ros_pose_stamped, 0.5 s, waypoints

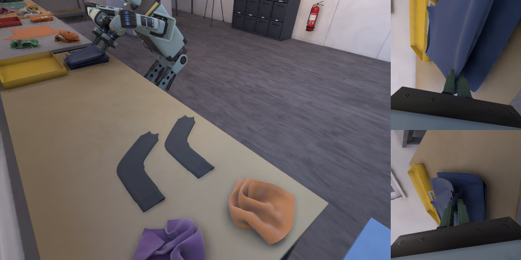R 501 -109 72, 75 3 -66, -66 -1 -75, 10. L 510 91 71, 75 4 -66, -66 -3 -75, 8. Base. Camera 990 1823 626, -49 -62 -61, -79 62 0
right_pose: {position: {x: 0.5010, y: -0.1089, z: 0.0723}, orientation: {x: -0.652, y: 0.638, z: -0.283, w: 0.297}}
right_gripper: {position: 0.0105}
left_pose: {position: {x: 0.5098, y: 0.0913, z: 0.0713}, orientation: {x: -0.659, y: 0.631, z: -0.281, w: 0.298}}
left_gripper: {position: 0.0080}
base: {forward: 0.0000, left: 0.0000, turn_left: 0.000}

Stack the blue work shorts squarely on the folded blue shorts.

right_pose: {position: {x: 0.4905, y: -0.1088, z: 0.0620}, orientation: {x: -0.652, y: 0.638, z: -0.283, w: 0.296}}
right_gripper: {position: 0.0070}
left_pose: {position: {x: 0.4997, y: 0.0918, z: 0.0617}, orientation: {x: -0.659, y: 0.630, z: -0.282, w: 0.299}}
left_gripper: {position: 0.0048}
base: {forward: 0.0001, left: -0.0001, turn_left: 0.000}
